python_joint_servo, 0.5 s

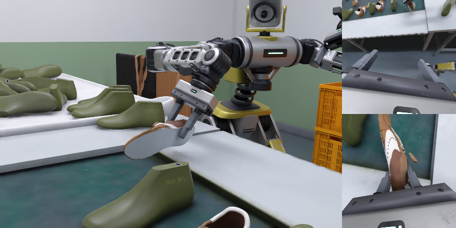R joints 80 78 -78 90 -128 97 -114, 426 -590 81, 4 -59 -81, -85 -45 29, 41. L joints 69 31 -33 127 -94 88 -11, 365 21 255, 27 -73 -62, -93 -5 -35, 110. Torso joints 273. Camera 1223 -983 324, -88 42 -22, 43 90 1
right.servo_j([1.402, 1.353, -1.368, 1.568, -2.236, 1.689, -1.983])
right.gripper.move(0.041)
left.servo_j([1.203, 0.545, -0.570, 2.222, -1.633, 1.535, -0.196])
left.gripper.move(0.110)
torso.move(0.273)

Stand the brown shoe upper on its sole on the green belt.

right.servo_j([1.388, 1.199, -1.497, 1.205, -2.435, 1.652, -2.318])
right.gripper.move(0.036)
left.servo_j([1.206, 0.544, -0.569, 2.220, -1.630, 1.536, -0.195])
